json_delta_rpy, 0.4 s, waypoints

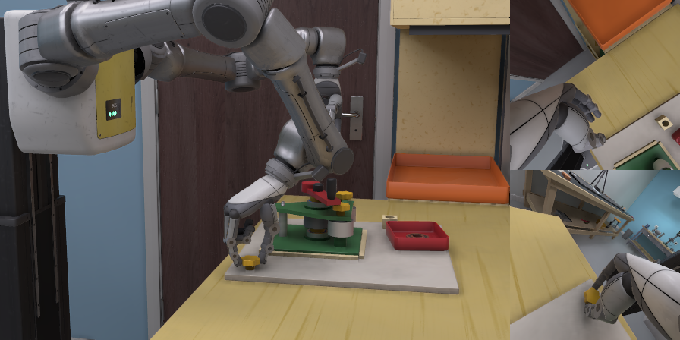R 444 -205 33, -1 -1 -100, -88 -48 2, 16, tips 15 27 134, 16 72 136, 7 47 80, -11 44 71. L 547 289 188, 0 -71 -71, 0 -71 71, 30, tips 15 -27 135, 26 -74 136, 7 -74 135, -11 -43 71. Base. Camera 675 -1395 411, -18 97 -18, 98 18 0

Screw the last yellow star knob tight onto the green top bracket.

{"right": {"position": {"x": 0.5, "y": -0.4, "z": 11.6}, "grip": 0.00, "thumb": {"thumb_x": 1.0, "thumb_y": 17.0, "thumb_z": -3.9}, "index": {"index_x": 2.1, "index_y": -16.6, "index_z": -5.2}, "middle": {"middle_x": 0.0, "middle_y": 0.0, "middle_z": -4.0}, "ring": {"ring_x": 0.0, "ring_y": 0.0, "ring_z": -3.0}}, "left": {"position": {"x": 0.0, "y": -0.1, "z": 0.0}, "thumb": {"thumb_x": 0.0, "thumb_y": -0.3, "thumb_z": 0.1}, "index": {"index_x": 0.0, "index_y": -0.1, "index_z": 0.0}, "middle": {"middle_x": 0.0, "middle_y": 0.1, "middle_z": 0.3}, "ring": {"ring_x": 0.0, "ring_y": -0.5, "ring_z": -0.6}}, "base": {"forward": -0.1, "left": 0.0, "turn_left": 0.0}}
